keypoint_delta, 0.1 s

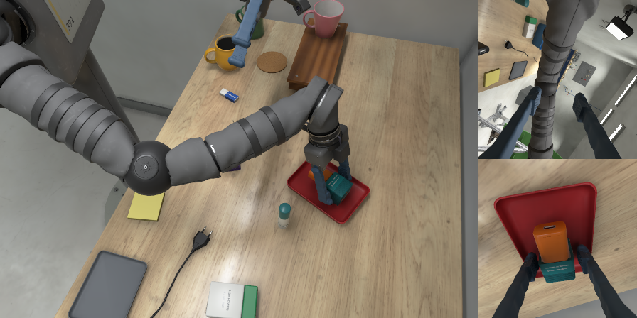R 187 711 367, 26 94 -24, 67 0 74, 66. L -23 419 516, -32 24 -91, 18 -93 -31, 56. Camera 748, -5 84 54, 100 6 0

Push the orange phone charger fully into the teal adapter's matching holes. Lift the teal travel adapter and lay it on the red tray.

R500500500497500497503499504 L500500500
